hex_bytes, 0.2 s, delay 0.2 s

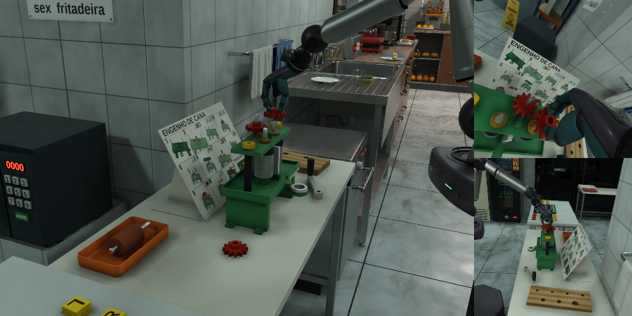R 118 320 1326, 0 100 0, -77 0 64, 20, tips 15 29 125, 24 63 125, 6 63 126, -10 42 56, -22 42 51. Base. Camera 1380, 0 34 94, 100 -1 0

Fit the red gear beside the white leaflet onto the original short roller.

80380A800800800800F27800800800800800800800800800800800800800800800800800800
